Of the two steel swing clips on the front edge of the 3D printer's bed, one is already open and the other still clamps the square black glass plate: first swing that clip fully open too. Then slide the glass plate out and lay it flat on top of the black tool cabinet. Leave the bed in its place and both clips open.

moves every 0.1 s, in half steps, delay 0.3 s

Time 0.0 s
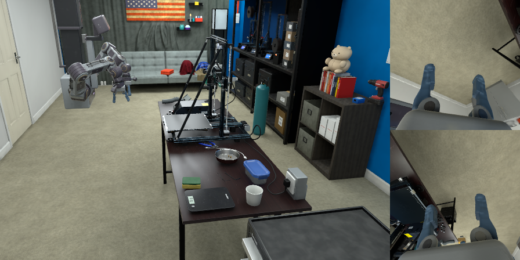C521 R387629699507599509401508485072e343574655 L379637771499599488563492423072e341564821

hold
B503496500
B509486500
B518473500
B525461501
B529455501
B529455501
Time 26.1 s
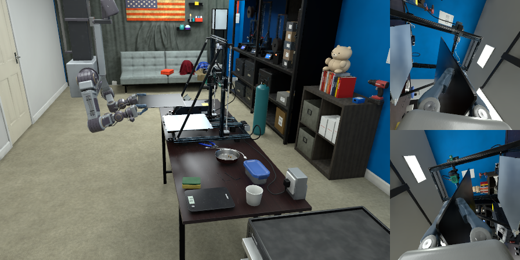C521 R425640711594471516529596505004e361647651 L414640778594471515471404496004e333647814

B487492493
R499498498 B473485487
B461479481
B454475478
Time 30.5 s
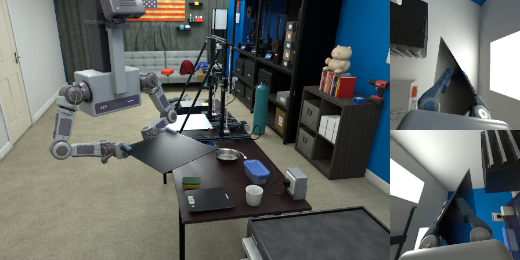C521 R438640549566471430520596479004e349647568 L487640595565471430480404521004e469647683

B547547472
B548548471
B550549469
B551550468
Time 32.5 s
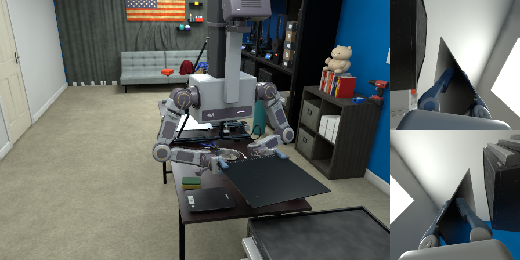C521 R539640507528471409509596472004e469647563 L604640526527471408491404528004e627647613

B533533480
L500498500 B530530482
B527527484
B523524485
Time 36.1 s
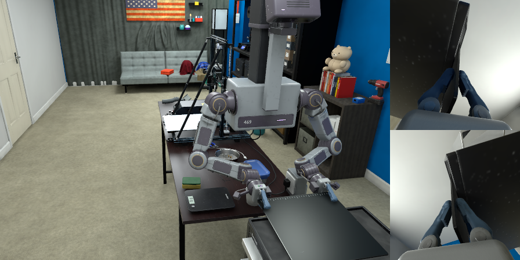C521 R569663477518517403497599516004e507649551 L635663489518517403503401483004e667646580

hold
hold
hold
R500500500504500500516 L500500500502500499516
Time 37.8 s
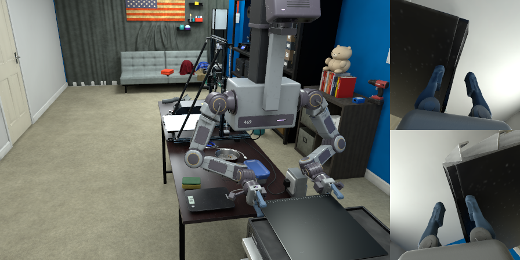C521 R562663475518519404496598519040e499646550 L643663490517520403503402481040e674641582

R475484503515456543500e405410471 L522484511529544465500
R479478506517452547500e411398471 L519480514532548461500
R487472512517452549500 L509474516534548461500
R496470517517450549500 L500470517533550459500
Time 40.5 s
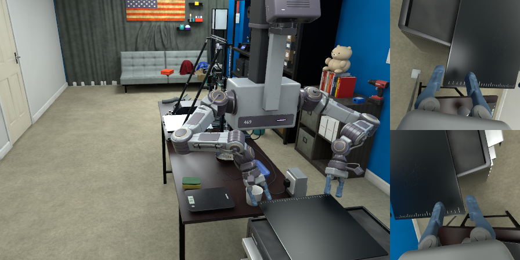C521 R565659484536586464407532483040e491611516 L636659496478586453407467484040e691609559

R503514503 L501514502
R509526505 L501526502
R511528506 L496528501
R513522506 L491520499
R517512504 L484510498
R517506504 L482504499
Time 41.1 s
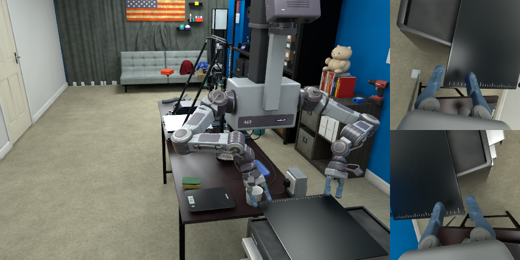C521 R566662484536586464407532483040e492613516 L636662496478586453407467483040e691611559

R514500503 L485502500
R512498502 L488498498
R511492500 L490494497
R510486498 L491486495501502502500
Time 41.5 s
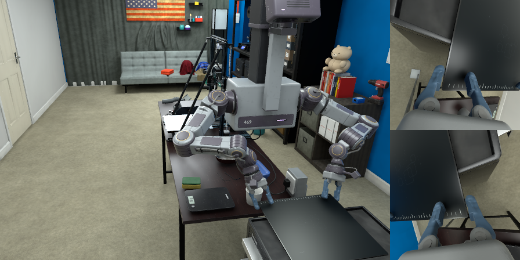C521 R568663485536586463407532484042e494614515 L634663496479586453407468483042e689612558

R511480489 L493480488
R514478477 L494478474
R517482452e516476481 L500484451
R522486431 L503488428
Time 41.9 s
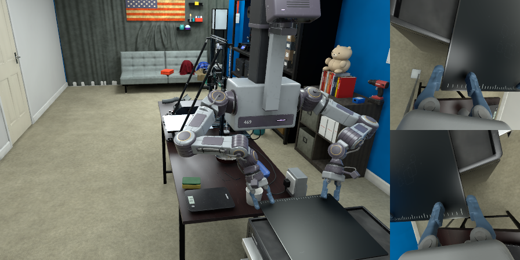C521 R569662484535586463406531484043e494613514 L634662496479586454407469483043e689611557

R523490413 L505492410e470504458
R524492404 L506494401e463502450
R525496406 L506496403e461500451
R523498413 L505498410e462496453
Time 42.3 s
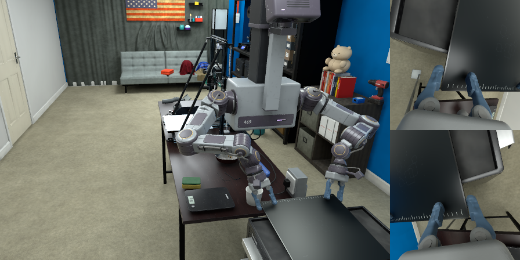C521 R570661477535586464406531484043e498610511 L636661488480586454407469483043e686610552

R520504432 L503504426
R517508450 L500508446
R514512471498500501500 L496512467497502499500
R511512485497500503500 L494512481499502496500
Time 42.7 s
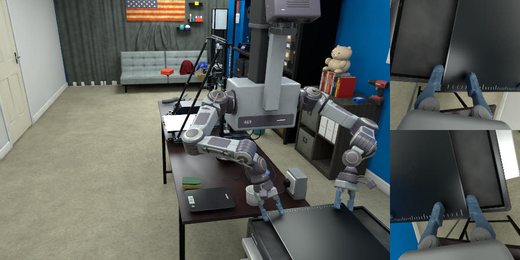C521 R573661462535586464406531484043e504608508 L638661473479586454407468483043e680610544

R510510492497500510500 L494510490500502489500
R507510497497498514500 L494510496502502484500
R506506498496498521495 L495506498502502478495
R504508499495498526504 L497508497503502475500
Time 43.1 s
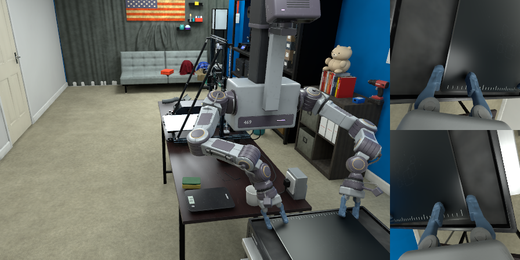C521 R574664457533587463406529484043e508608506 L639664468481587454406471483043e678610542

R502508499493498526500 L497510499503502475500
R502508499494498524500 L499508498504502477500
R502506499497498514506 L497506499
R502504499
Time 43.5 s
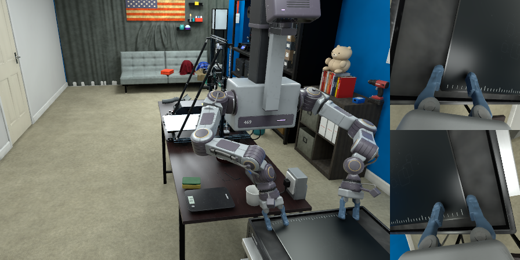C521 R573665456522590461403516483042e513607505 L639665468493589456403484483041e675608538

hold
R503502501500500500500 L497504499500500500500
R502502499
L497502499500500500503
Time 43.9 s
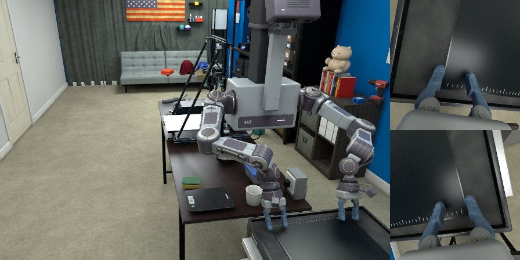C521 R573665456516590460402509483039e516606504 L640665468499590457402491483038e673608536

hold
hold
hold
R497500499499500498510 L504502500499500503507
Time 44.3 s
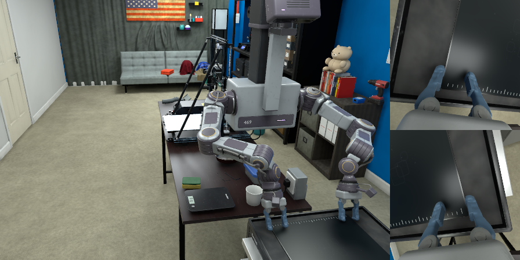C521 R573665456515590460402509483038e516606504 L639665468499590457402491483041e672607536

R493500499 L509500501
R488496498 L516498502
R487490499500500500530 L519490503500500500525
R488468503 L513468506
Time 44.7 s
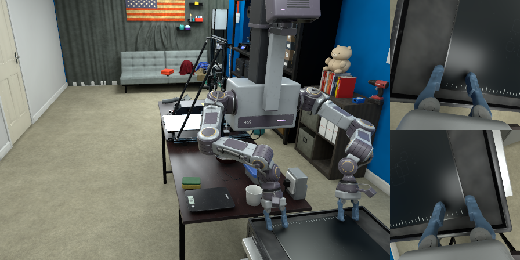C521 R573665456516590460402510483042e515606504 L639665468499590457402490483048e673608536

R490446506501500502500 L508444510501500497500
R488424518500500504500e487440490 L506424519e516444498
R481412529e480422493 L507412534500500496500e524426501
R474406543500500504500e473410496 L511408549500500496500e530414512
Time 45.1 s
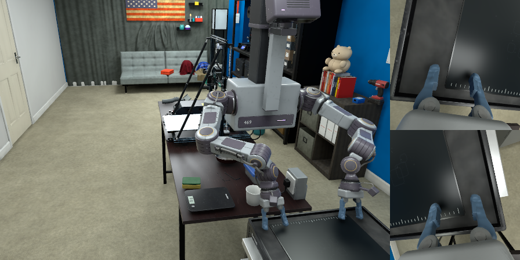C521 R571662456516590460402510483065e513604504 L642662469499590457402490483065e675605537

R470410553501500504500e469412504 L511410560502500495500e533412519
R470420555502500506500 L512420562
R473436550e475426512 L510436556503500497500e524424523
R481460533e484446509 L507460538e514444518
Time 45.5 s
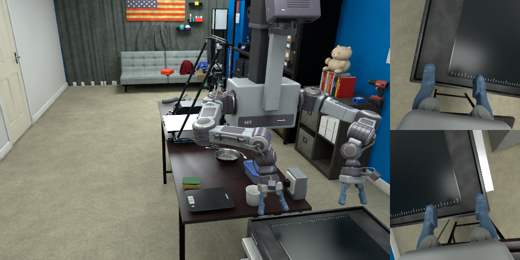C521 R567646462514590459402508482072e509590503 L643646476501590456402493483072e680593539

R488480518
R496492506501500502500
R498498501
hold
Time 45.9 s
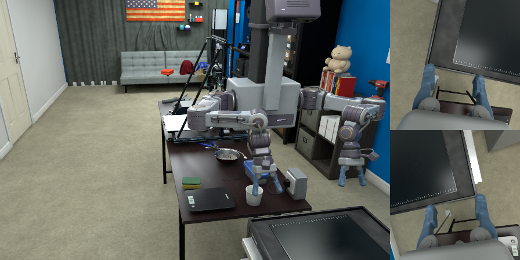C521 R564638469513590459402506482072e505581504 L644638483502590457402494483072e683583542

hold
hold
hold
hold
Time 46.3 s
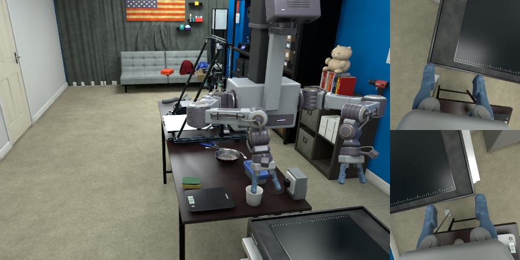C521 R563637469512590459402505482072e505580504 L644637483502590457402494483072e683582542

hold
hold
hold
hold
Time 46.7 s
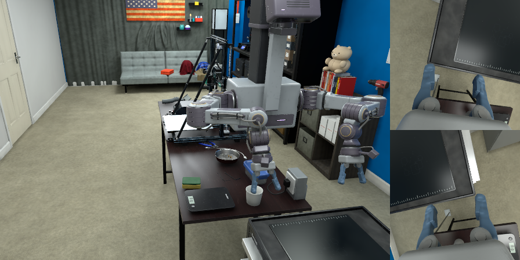C521 R563637469512591459402505482072e505580504 L644637483502590457402494483072e683582542

hold
hold
hold
hold
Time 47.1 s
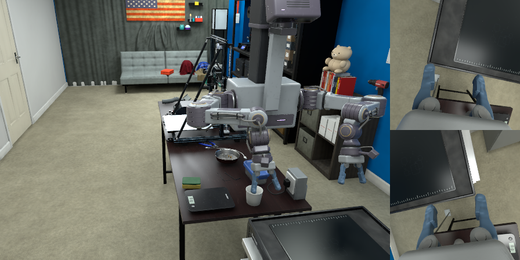C521 R563637469512591459402505482072e505580504 L644637483502590457402494483072e683582542

done
